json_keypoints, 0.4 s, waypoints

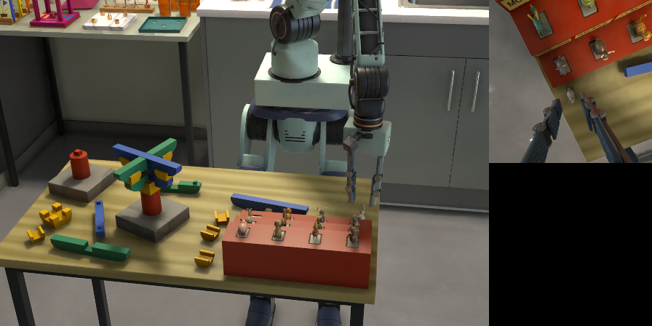R 474 215 76, 0 -1 -100, -16 -99 1, 36. Base. Camera 1847 224 927, -85 -18 -49, -19 98 -3
{"arm": {"points": [473.1, 215.5, 196.3, 478.0, 242.5, 76.1, 469.1, 187.0, 76.4]}, "base": [0.0, 0.0, 0.000]}

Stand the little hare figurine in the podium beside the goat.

{"arm": {"points": [472.3, 216.2, 165.4, 477.0, 243.3, 45.3, 468.6, 187.8, 45.6]}, "base": [-0.1, 0.2, 0.000]}
